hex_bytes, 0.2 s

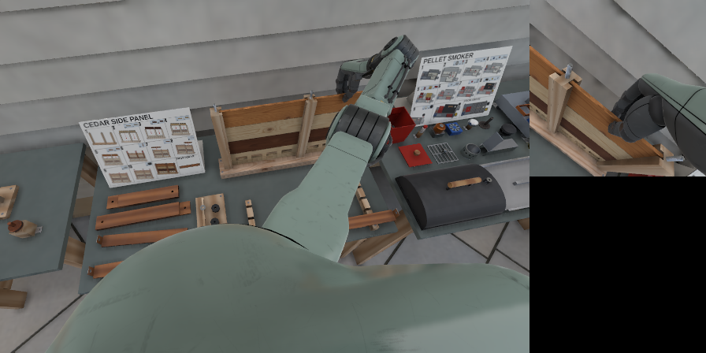R 282 644 709, -4 100 -3, -32 1 95, 5, tips 20 43 149, 27 69 149, 5 65 149, -16 63 145. Base. Head -24 60. Camera 1688, 0 87 50, 100 0 0

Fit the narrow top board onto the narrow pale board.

800800800800800800F097FE7F28028008008008008008008008117FF800800800800800
